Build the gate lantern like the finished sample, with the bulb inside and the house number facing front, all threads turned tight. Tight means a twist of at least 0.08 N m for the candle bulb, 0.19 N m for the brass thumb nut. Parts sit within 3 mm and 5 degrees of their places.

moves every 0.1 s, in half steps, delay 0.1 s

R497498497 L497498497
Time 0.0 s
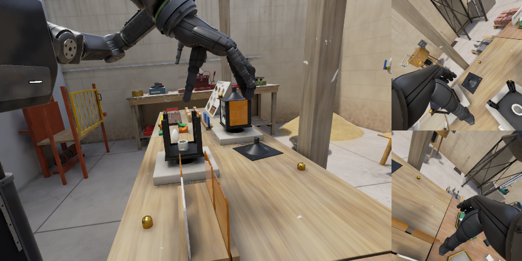C517 R509511332500600500600500499081t513490603i518589604m503590605r489590602l476588586e465445262 L495489439500600500400500501081t513510603i518411604m503410605r489410602l476412586e408469472

B499503500
B497512500
B495525500
B493536500
R497498514 B491545500
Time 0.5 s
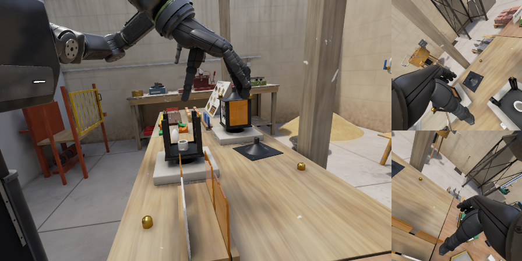C517 R508511338500600501600500499081t513490603i518589604m503590605r489590602l476588586e464444267 L493489444500600501400500501081t513510603i518411604m503410605r489410602l476412586e407469478

B489551500
B489554500
B489553500
B489550500
B490545500
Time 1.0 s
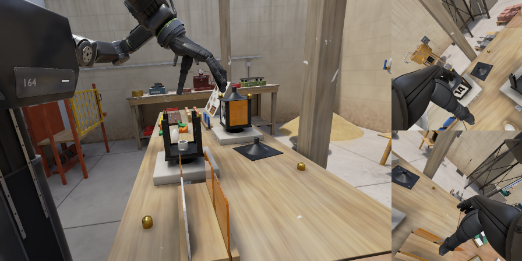C517 R502510369500600500600500499081t513490603i518589604m503590605r489590602l476588586e458445295 L487489475500600500400500501081t513510603i518411604m503410605r489410602l476412586e401469505

B493537501
B495526501
B497513500
hold
hold
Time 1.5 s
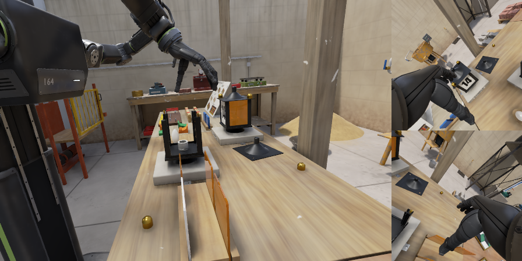C517 R499510384500600499600500499081t513490603i518589604m503590605r489590602l476588586e454445312 L484490490500600499400500501081t513510603i518411604m503410605r489410602l476412586e398468523

hold
hold
hold
hold
hold
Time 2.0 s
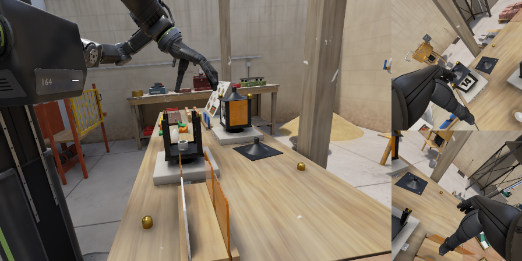C517 R499511383500600500600500499081t513490603i518589604m503590605r489590602l476588586e455445312 L484489489500600500400500501081t513510603i518411604m503410605r489410602l476412586e397469523

hold
R499500496
R499508499e503510503 L499508499e500508500
R497524500e501526501 L497526500e500524500
R497544500e501544501 L497544500e500540500
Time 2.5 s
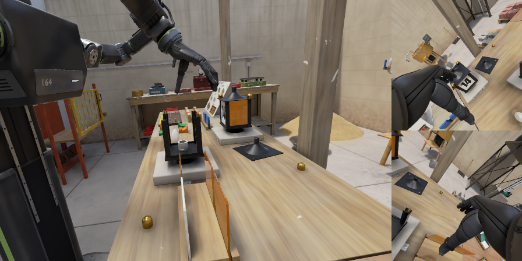C517 R499511383500600500600500499081t513490603i518589604m503590605r489590602l476588586e455445313 L484490489500600500400500501081t513510603i518411604m503410605r489410602l476412586e397469523

R497558497e501556501 L497556497e500552500
R497560497e501558501 L497558497e500554500
R497556497e501556501 L497556497e500554500
R499546499e500552500 L499546499e501550499
R499534499e497544500 L497534500e504540499
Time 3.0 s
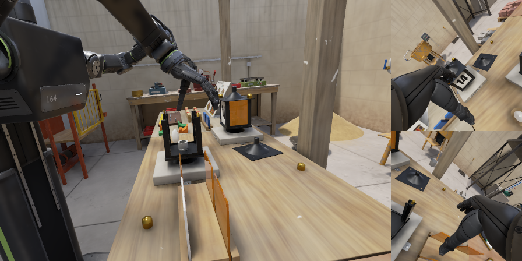C517 R499523383500600500600500499081t513490603i518589604m503590605r489590602l476588586e455456313 L484502489500600500400500501081t513510603i518411604m503410605r489410602l476412586e397480523

hold
hold
hold
hold
hold
hold
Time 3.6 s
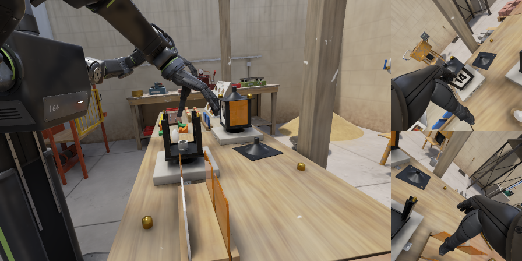C517 R499527383500600500600500499081t513490603i518589604m503590605r489590602l476588586e455461313 L484506489500600500400500501081t513510603i518411604m503410605r489410602l476412586e397485523

hold
L497498497i501500500r500511501l500503502
Lm501500500r500539494l501520506
Li502500500m502500500r501552474l505547495
Lr502542458l506552471
Lr502520460l504534461
Lr500504477l501510471
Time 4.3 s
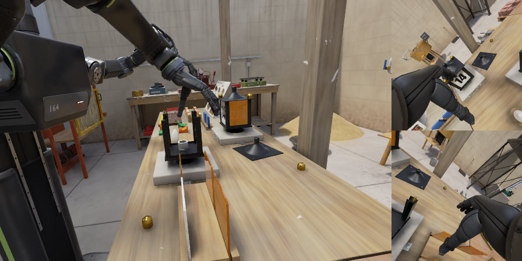C517 R499527383500600500600500499081t513490603i518589604m503590605r489590602l476588586e455461313 L484506489500600500400500501081t513510603i519411604m505410605r491462579l481458582e397485523

Lr501500492
R497498497 Lt500499500i500503501m500501500r500500497l501499495
R492488491500496500500 L493508493500504500500t500494501i500509501m500507500
R488474481500490500500 L489520488500512500500t500489501i500514501m500512500
R479450467500480500500 L479538481500522500500t500485501i500512500m500512500
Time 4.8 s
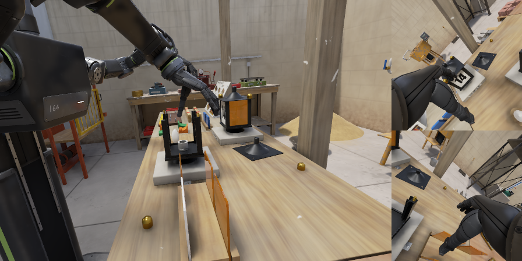C517 R499527383500600500600500500081t513490603i518589604m503590605r489590602l476588586e454461312 L484506489500600500400500501081t513510603i520413605m505411605r492466556l482468552e397486523

R473428454500472500500 L472556474500530500500t500492501i500499500m500503500l500500499
R466414444500464500500 L467568468500536500500t500485500i500505500m500507500r500500499l500500498
R463408441500462500500e429482415 L464574465500538500500t500498500i500503500m500503500r500500501l500500499e463528499
R463408441500462500500e429488424 L462576467500540500500t500499500i500503500m500505500r500500501e462514501
R464410443500464500500e432494432 L462580467500540500500i500501500r500500501l500500501e463508499
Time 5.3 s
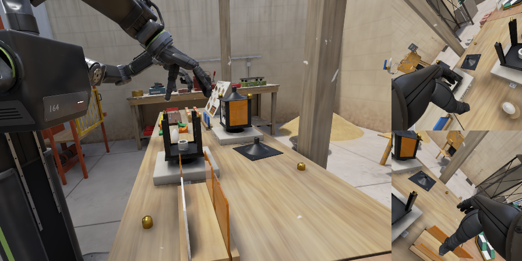C517 R493512373500600500598500522081t513490603i518589604m503590605r489590602l476588586e443458297 L479519484500600500403500524052t513491605i520427606m505425605r492466555l482467549e392495523

R471424453501468501500 L462580467500540500500e469510499
R478444463501476501500 L464578468500540500500e475506500
R486466477500486500500 L465580467500540500500
L468584470500536500500
L475584477500528500500
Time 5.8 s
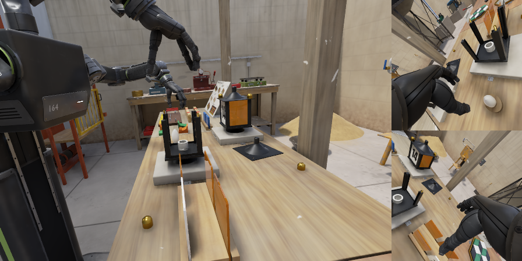C517 R487497364500600500591500542081t513490603i518589604m503590605r489590602l476588586e432457286 L472535477500600500413500550054t513494605i520427606m505427605r492466556l482468550e386497523

L482580484500520500500e510486502
L489568491e516482502
L493554496
L496534499
hold
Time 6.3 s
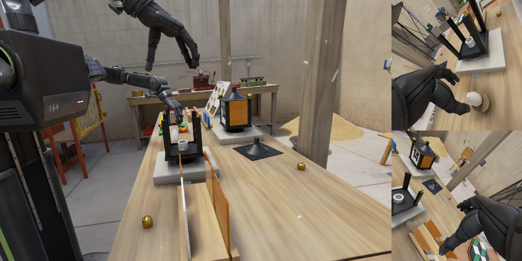C517 R487496363500600500590500543081t513490603i518589604m503590605r489590602l476588586e432457285 L468553473500600501424500564054t513494605i520427606m505427605r492466556l482468550e387495523

L499504499
hold
hold
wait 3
R496498499 L496496499
hold
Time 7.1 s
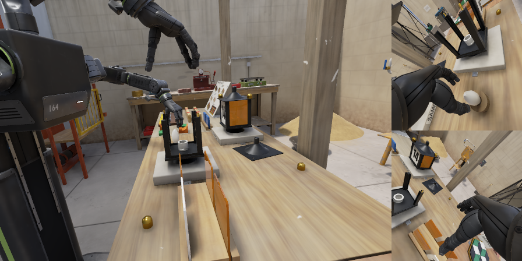C517 R487496363500600500590500543081t513490603i518589604m503590605r489590602l476588586e432457285 L467557473500600500424500564054t513494605i520427606m505427605r492466556l482468550e387495523

hold
R497498497
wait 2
L499516499
L499532499
L499548499499502501500
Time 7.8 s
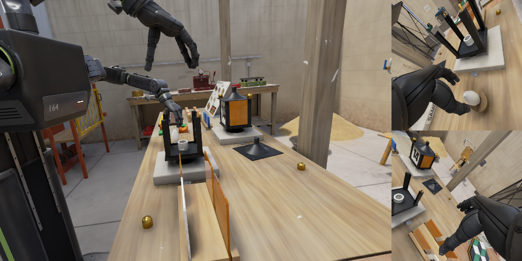C517 R487496363500600500590500543081t513490603i518589604m503590605r489590602l476588586e431457285 L467556473500600500423500564054t513494605i520427606m505427605r492466556l482468550e387495523

L500552500
L499550499
L499540499
L499524499
hold
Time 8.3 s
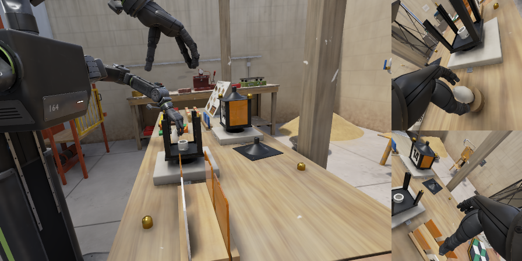C517 R487496363500600500590500543081t513490603i518589604m503590605r489590602l476588586e431457285 L467568473499600500424500565054t513494605i520427606m505427605r492466556l482468550e392494523

hold
Li500501500m500503500
Lt500498500i500503500m500505500
L499500499m500505500
Li500504500m500505500
Lt500498500i500504500m500505500
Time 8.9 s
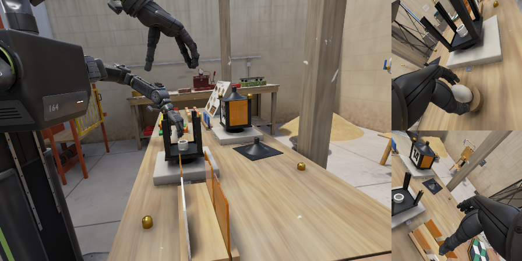C517 R487496363500600500590500543081t513490603i518589604m503590605r489590602l476588586e431457285 L468569473499600500424500565050t513493605i520430606m505431605r492466556l482468550e393494523

Lt500497500i500504500m500505500
Li500505500m500505500
Lt500497500i500505500m500505500
Lt500497500i500506500m500505500
Lt500496500i500506500m500505500
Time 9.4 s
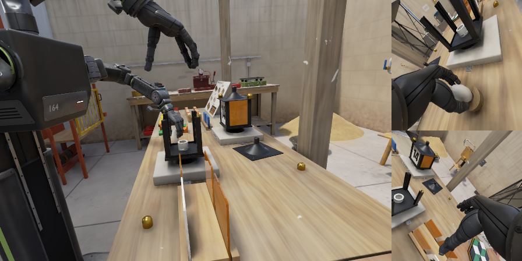C517 R487496363500600500590500543081t513490603i518589604m503590605r489590602l476588586e431457285 L468570473499600500424500565040t513489605i520436606m505439605r492466556l482468550e393494523

Lt500495500i500506500m500505500
Lt500495500i500506500m500505500
Lt500499500i500506500m500501500
Lt500496499i500502499m500502499
Lt500490498i500503498m500504498r500500499l500500499
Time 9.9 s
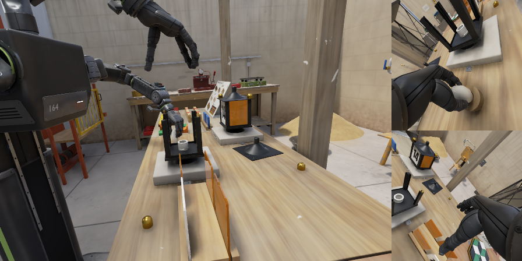C517 R487496363500600500590500543081t513490603i518589604m503590605r489590602l476588586e431457285 L468569473499600500424500565031t513487605i520444606m505444606r492466556l482468550e393494523

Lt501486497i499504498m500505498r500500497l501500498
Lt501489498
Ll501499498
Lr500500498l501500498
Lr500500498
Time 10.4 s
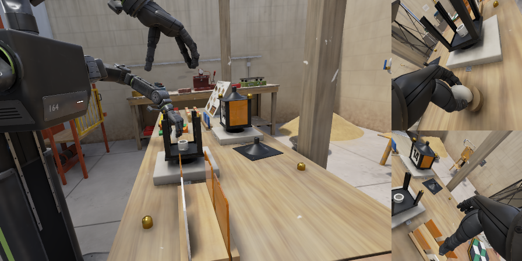C517 R487496363500600500590500543081t513490603i518589604m503590605r489590602l476588586e431457285 L468570473499600500424500565029t513485604i520443605m505444605r492466553l483467548e393494523

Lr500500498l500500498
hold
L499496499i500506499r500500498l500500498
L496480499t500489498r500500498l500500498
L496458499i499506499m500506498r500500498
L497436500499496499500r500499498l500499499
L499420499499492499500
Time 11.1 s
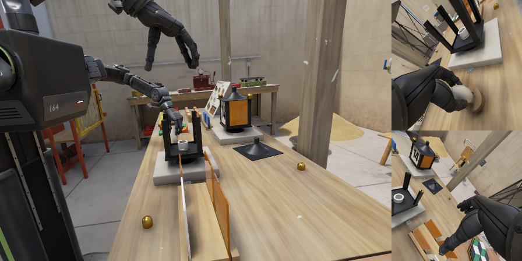C517 R487496363500600500590500543081t513490603i518589604m503590605r489590602l476588586e431457285 L467567473499600500424500565029t513485604i521443605m505444605r492467549l482467544e391494523

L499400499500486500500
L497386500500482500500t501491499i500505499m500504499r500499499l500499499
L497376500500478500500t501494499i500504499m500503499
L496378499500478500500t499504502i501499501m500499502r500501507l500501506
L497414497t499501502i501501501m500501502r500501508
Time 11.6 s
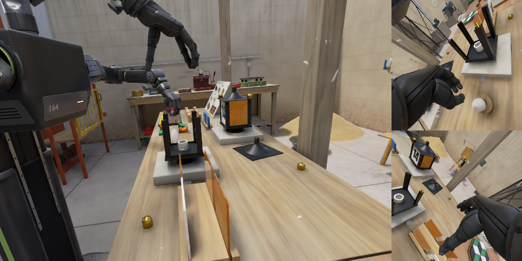C517 R487496363500600500590500543081t513490603i518589604m503590605r489590602l476588586e431457285 L467541473500600499416501555008t514471602i519451604m505451603r492465548l482466543e384494523

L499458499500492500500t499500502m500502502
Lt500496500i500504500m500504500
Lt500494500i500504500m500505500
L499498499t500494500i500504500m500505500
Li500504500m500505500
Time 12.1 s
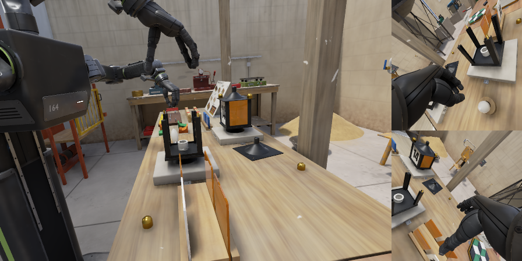C517 R487496363500600500590500543081t513490603i518589604m503590605r489590602l476588586e431457285 L467534473500600499414501550004t513470604i520454605m505454605r492466556l482467550e383494523

Lt500499500i500502500m500499500
L496508504497502497500t500507500i500491500m500490500
L493520510493506496500t500513500i500485500m500484500
L491530517487510493500t500518500i500481500m500481500
L488536520485512493500t500519500i500481500m500481500
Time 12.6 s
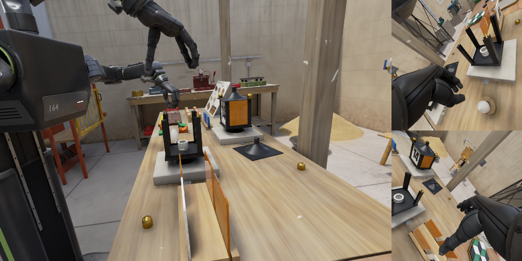C517 R487496363500600500590500543081t513490603i518589604m503590605r489590602l476588586e431457285 L467535474501600498414502552012t513473605i520449605m505448605r492466556l482467550e381495523

L490540521483512491500t500516500i500484500m500485500
L488540520485512490500
L490542521485512490500
L490542521486512491500
L491546517487512493500
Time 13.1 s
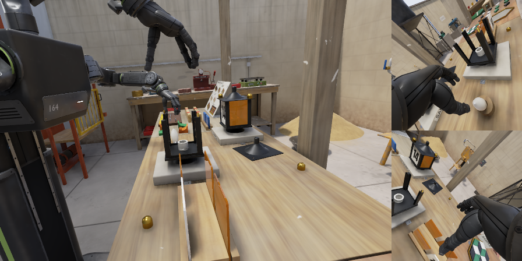C517 R487496363500600500590500543081t513490603i518589604m503590605r489590602l476588586e431457285 L465545478508598484421516559054t513494605i520427605m505428605r492466556l482467550e374497521

L493550510490510493500e500516497
L497550500493506496500e510506502
L500544494e518494505
L500532494e518490505
Le511492503
